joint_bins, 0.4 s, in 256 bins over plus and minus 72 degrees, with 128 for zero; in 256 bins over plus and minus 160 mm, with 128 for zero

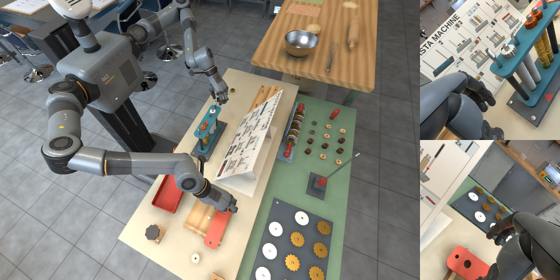R joints 84 63 -94 81 74 -43 48, 744 -279 130, -1 0 -100, 100 0 -1, 70, tips 17 4 123, 27 90 125, 6 90 125, -13 40 67. L joints 59 91 -70 135 57 -47 51, 521 194 136, 0 1 -100, -92 38 0, 38, tips 17 -20 124, 26 -74 125, 6 -74 125, -13 -40 67. Torso joints 608. Base. Camera 816 -445 857, -27 46 -85, 90 43 -5

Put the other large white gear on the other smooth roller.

128 128 128 128 128 128 128 186 128 128 128 128 128 128 128 128 128 128 128 128 111 131 121 125 112 150 119 99 128 128 128 128 128 128 128 128 128 128 128 128 128 128 128 128
